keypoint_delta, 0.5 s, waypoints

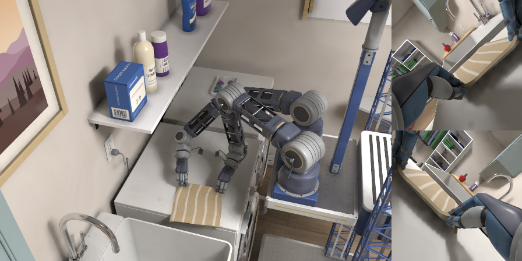R -67 1344 1237, 7 89 -45, -15 -44 -89, 0, tips 13 33 106, 20 42 106, 3 39 106, -10 39 102. L 82 1344 1196, -28 90 -32, 30 40 86, 0, tips 11 -32 105, 16 -42 105, 2 -38 105, -11 -39 102. Camera 1377, -1 64 77, 100 1 0

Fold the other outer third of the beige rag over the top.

R501503510500500498500499498t502526489i496486494m501492496 L503503509501501498501500498t504477490i500512495m502506497r500500500
